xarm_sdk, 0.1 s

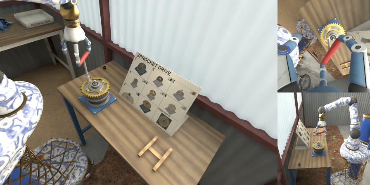R 307 -262 312, 1 4 -100, -9 -100 -4, 113, tips 0 -74 147, 52 21 149, -58 28 149. Base. Camera -305 -621 756, 69 6 -72, 15 -99 7
arm.set_servo_cartesian([307.0, -262.1, 312.4, -177.8, -0.4, -5.1])
arm.set_gripper_position(678)
arm.move_thumb(0.0, -73.6, 146.6)
arm.move_index(52.2, 21.0, 149.0)
arm.move_middle(-57.5, 28.3, 149.2)
base.move(0.0, 0.0, 0.0)

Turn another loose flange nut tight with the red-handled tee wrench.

arm.set_servo_cartesian([272.1, -266.4, 309.3, -179.1, 0.0, 0.2])
arm.set_gripper_position(587)
arm.move_thumb(0.0, -73.7, 146.5)
arm.move_index(26.7, 20.0, 147.6)
arm.move_middle(-27.5, 20.3, 148.8)
